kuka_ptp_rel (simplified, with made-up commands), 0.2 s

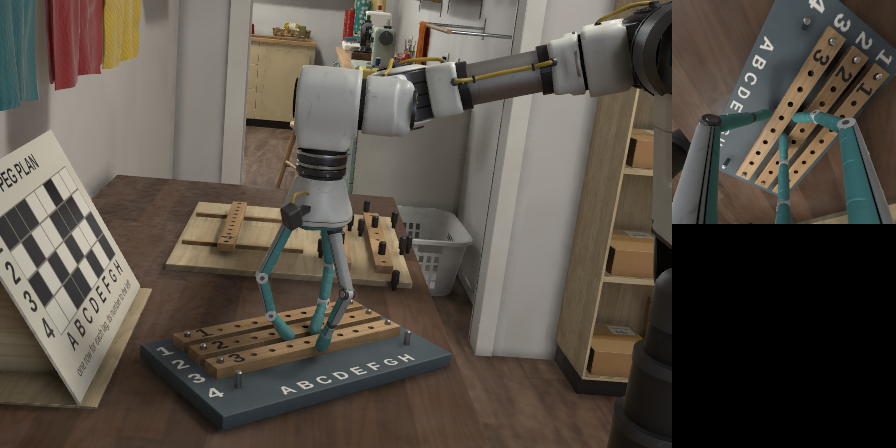R joints 75 15 -84 106 73 -96 137, 503 80 42, 0 0 -100, 66 -75 0, 36, tips 0 -28 199, 17 12 199, -22 12 198. Torso joints 332. Base. Camera 471 1026 453, 1 -96 -27, -100 -3 9

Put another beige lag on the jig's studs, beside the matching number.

PTP_REL {A1 1.24, A2 0.84, A3 1.52, A4 1.07, A5 1.79, A6 -1.44, A7 0.02}
GRIP(47.3)
SET_thumb({thumb_x 0.0, thumb_y -4.6, thumb_z 1.0})
SET_index({index_x 12.5, index_y 5.6, index_z 1.1})
SET_middle({middle_x -6.2, middle_y 4.0, middle_z 1.0})
